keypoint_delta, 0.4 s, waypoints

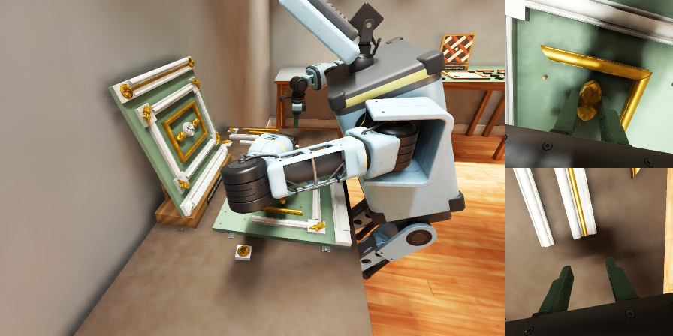R 212 524 1231, -1 100 0, 19 0 98, 44. L 85 569 685, 0 100 0, -98 0 21, 27. Base. Camera 623, -3 54 84, 100 5 0

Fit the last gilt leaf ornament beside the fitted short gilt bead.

R500500500 L500502500510501499491501503 B500500500
